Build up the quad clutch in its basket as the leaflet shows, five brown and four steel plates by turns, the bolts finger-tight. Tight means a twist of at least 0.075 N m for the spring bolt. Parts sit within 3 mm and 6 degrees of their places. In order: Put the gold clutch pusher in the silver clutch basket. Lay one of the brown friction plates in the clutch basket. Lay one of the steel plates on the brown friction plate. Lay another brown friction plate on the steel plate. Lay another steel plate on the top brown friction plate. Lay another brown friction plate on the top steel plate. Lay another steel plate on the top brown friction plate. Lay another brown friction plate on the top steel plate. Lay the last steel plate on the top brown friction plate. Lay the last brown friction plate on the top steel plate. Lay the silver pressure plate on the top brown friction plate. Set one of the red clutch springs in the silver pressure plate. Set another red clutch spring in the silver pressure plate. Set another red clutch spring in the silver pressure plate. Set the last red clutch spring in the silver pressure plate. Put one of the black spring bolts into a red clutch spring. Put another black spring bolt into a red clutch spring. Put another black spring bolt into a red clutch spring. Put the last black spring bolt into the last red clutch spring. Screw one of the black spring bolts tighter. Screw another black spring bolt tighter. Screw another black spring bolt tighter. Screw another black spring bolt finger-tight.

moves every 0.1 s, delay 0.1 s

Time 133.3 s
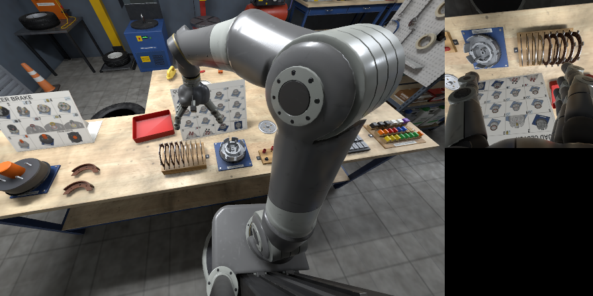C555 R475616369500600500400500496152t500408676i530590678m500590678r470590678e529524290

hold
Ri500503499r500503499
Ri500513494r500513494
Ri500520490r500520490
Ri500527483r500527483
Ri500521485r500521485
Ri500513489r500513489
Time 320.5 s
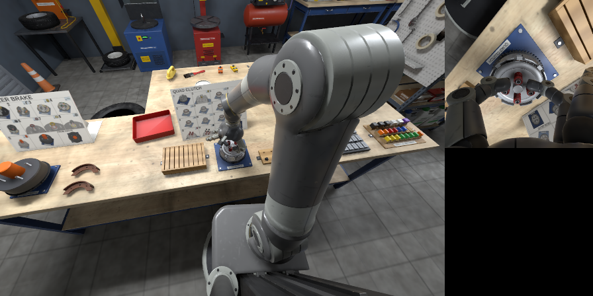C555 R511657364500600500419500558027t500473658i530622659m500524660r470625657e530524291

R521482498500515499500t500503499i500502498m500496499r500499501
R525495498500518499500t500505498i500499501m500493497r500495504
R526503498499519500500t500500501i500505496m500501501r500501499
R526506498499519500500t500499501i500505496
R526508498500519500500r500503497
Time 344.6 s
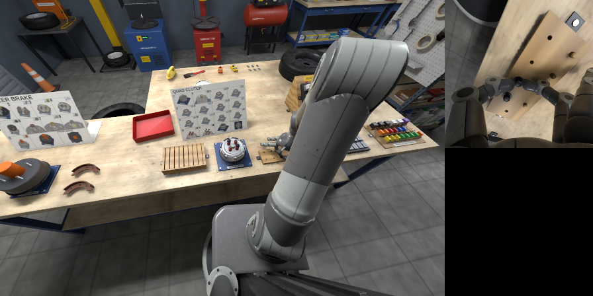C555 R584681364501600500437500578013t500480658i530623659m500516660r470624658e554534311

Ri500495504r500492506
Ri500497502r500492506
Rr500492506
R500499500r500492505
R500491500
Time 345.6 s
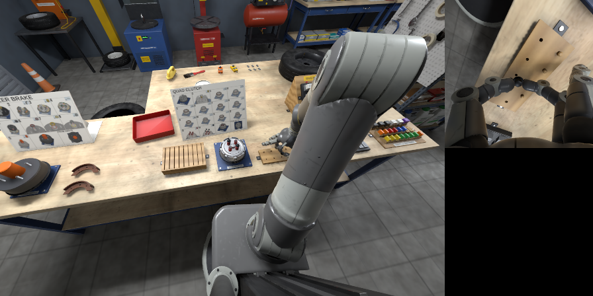C555 R580670365501600500436500577013t500480658i530608670m500516660r470603673e549529302

R456480508500495500500
R453480509499494500500
R452479508499494501500
R452479508500495501500
R452480508500495500500
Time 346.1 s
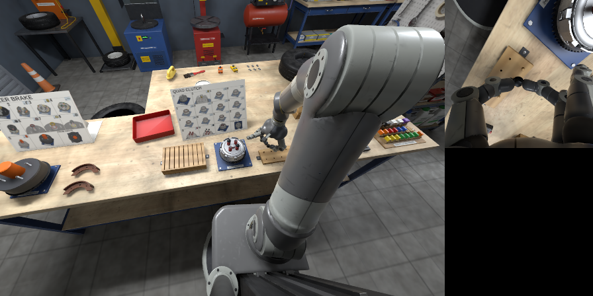C555 R558659368501600500429500570013t500480658i530609670m500516660r470601674e542525295

R452481509499494500500
R452484509499494501500
R451488509500494501500
R452495508500494501500
R456502508500495501500
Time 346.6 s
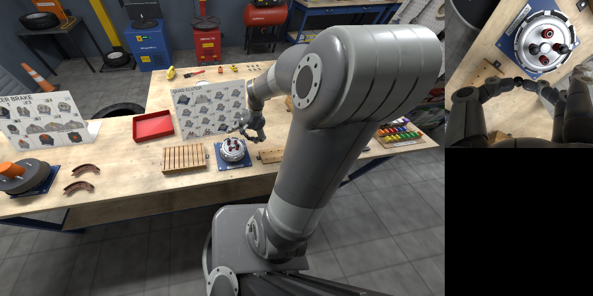C555 R529650374501600500421501561013t500480658i530609670m500516660r470601674e535525293

R471510506500497500500
R488515503
R497511500500499501500
hold
hold
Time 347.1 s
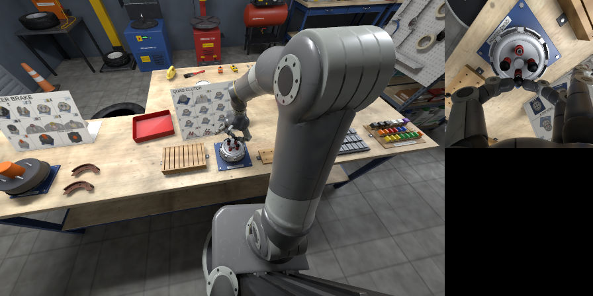C555 R518654376501600500418501558013t500480658i530609670m500516660r470601674e533527298

R501503500501500501500
R501506501
R501507501500500501500
R500507501
R500505500
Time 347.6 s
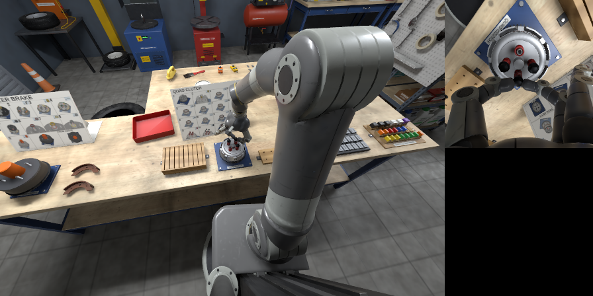C555 R518657376499600500418499558013t500480658i530609670m500516660r470601674e533527299

hold
hold
Rt500501499i500501499m500498499
Rt500499500i500501500m500499500
Rt500498500m500502500
Rt500497500i500501499m500503500
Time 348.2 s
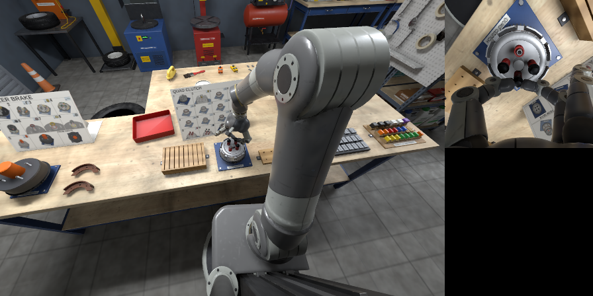C555 R518658376499600500418499558013t500480658i530608670m500516660r470601674e533527299

Rt500496500m500505500
Rt500495500i500507495m500507500r500510494
Ri500511492r500516490
Ri500512491r500516489
Ri500509493r500511491
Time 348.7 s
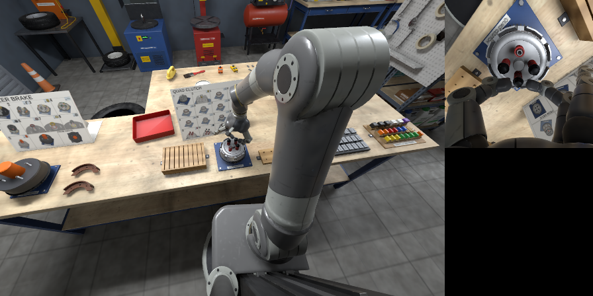C555 R518658376499600500418499558025t500475658i530617664m500523660r470614666e533527299

Ri500505495
Ri500503497r500509492
Ri500504496r500510491
Ri500505496r500509492
Rr500505496
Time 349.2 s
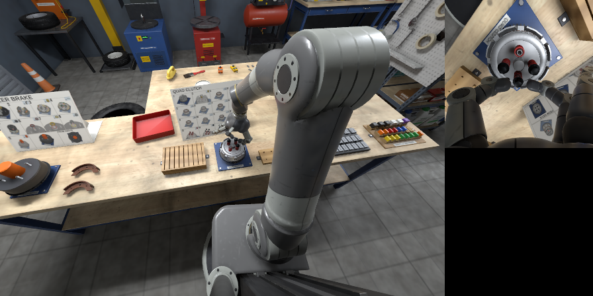C555 R518658376499600500418499558027t500474658i530621660m500524660r470622660e533527299

Rr500505496
R500494500r500502498
R501483500
R511478498500501500500t500501500m500499500
R529482496500502500500t500504499i500497502m500495498r500499501
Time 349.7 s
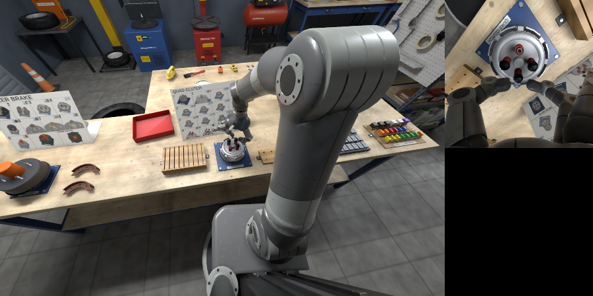C555 R519653376499600501418499558027t500474658i530625657m500524660r470623659e533526297

R544491494499504500500t500501500i500499500m500498500r500502498
R550499494499505500500t500504499i500496503m500494498r500499500
R551506494500505499500t500500501i500502498m500501501r500503497
R550511493500505499500m500502501r500505496
R550514493500505500500i500503498r500503497
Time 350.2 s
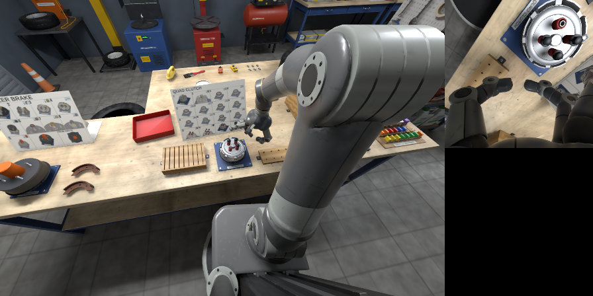C555 R546652372499600500424499565021t500476658i530623658m500521659r470621660e540525292

R550515494500505499500t500499500r500504497
R549516493499505499500e508504512
R549515493499505499500
R550515494500505499500
R550516494501505499500
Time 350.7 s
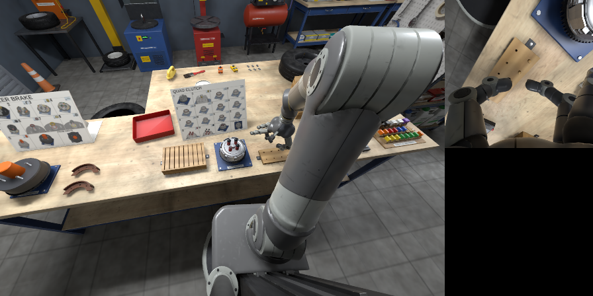C555 R571660369500600500430500571023t500476658i530625657m500522660r470624657e544526298

R548516493500505500500
R546514494500505499500
R536515495
R520517497500502499500
R508513499
